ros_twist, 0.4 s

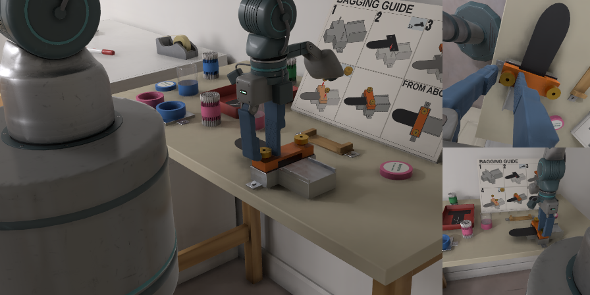R 401 -76 63, 0 -1 -100, 99 -12 0, 35. Camera -360 -749 514, 63 67 -40, 71 -70 -6

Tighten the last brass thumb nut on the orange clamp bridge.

twist: {linear: {x: -0.011, y: 0.029, z: -0.001}, angular: {x: 0.00, y: 0.01, z: 1.96}}
gripper: {position: 0.035}
